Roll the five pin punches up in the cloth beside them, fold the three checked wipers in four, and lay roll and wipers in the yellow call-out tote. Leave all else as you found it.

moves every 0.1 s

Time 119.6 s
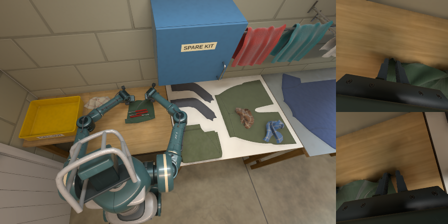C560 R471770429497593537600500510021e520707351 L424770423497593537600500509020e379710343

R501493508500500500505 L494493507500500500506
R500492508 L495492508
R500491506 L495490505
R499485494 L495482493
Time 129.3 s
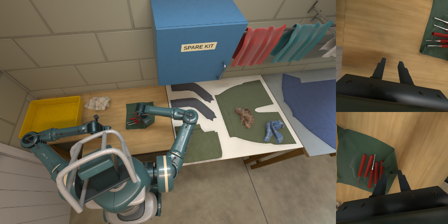C560 R460755370502600508560505420030e532694347 L397752347498597526600500509034e326698313

R474503516498515501496
R474503516498515502500
R475503516498515502500
R475503515498515502500
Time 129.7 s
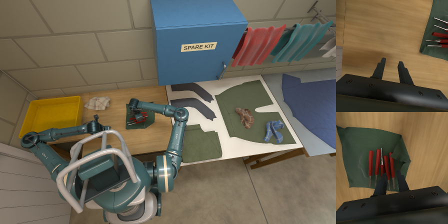C560 R449757377502600504540503408026e519696352 L397752347498597526600500509034e326698313

R474503515498516501496
R474503516498516501500
R476503515498514501500
R485502509499508501500
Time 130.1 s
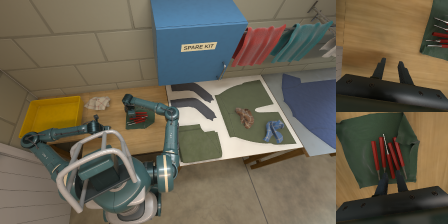C560 R438758384501600500517500401022e506698354 L397752347498597526600500509034e326698313

R495500503500503501500
hold
hold
R495508499
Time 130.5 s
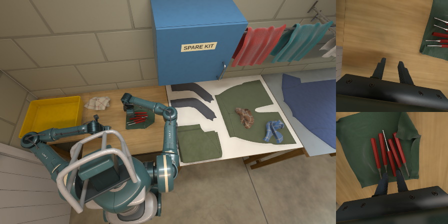C560 R436758385500600500514500401022e505698354 L397752347498597526600500509034e326698313

R490516497500499500497
R489519497
R490518497501499500500
R494516498
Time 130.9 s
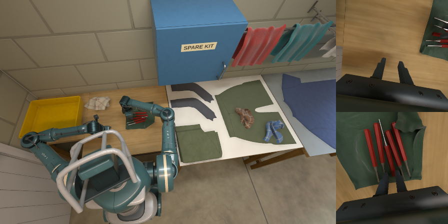C560 R432766384500600500516500401019e500702354 L397752347498597526600500509034e326698313

R498512500
R500511500
R500510500
R500507500
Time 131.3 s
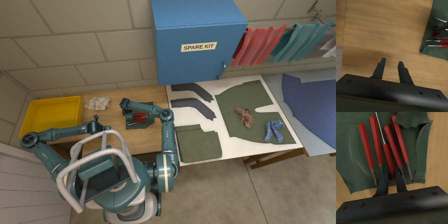C560 R432771384500600501516501401019e500705354 L397752347498597526600500509034e326698313

hold
hold
R500499500500500500494
hold
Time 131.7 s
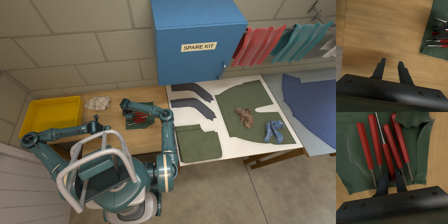C560 R432771383500600501516501401019e500705354 L397752347498597526600500509034e326698313

R500500500500500500494
hold
hold
R500500500500500500495
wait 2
R500494500
